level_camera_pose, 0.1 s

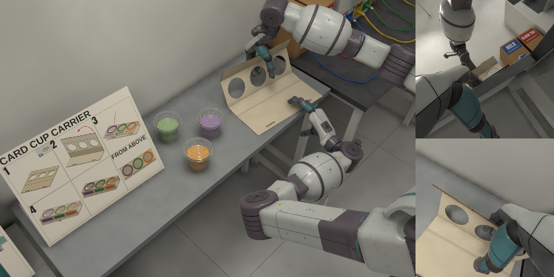R 208 1039 1213, 29 87 -39, -53 49 69, 71, tips 21 13 154, 30 104 155, 6 103 154. L 352 1180 1117, -53 53 67, 31 85 -43, 119, tips 22 14 152, 30 -131 153, 5 -131 154. Base. Camera 1982, 0 76 65, 100 0 0
R552760553529587461447549569071t500500500i500500500m500500500 L588795529447553567531585457119t500500500i500500500m500500500 B500500500

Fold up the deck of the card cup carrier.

R556757548533583456449555566070i500499500 L588799529449557564534582454109i500519504m501533500
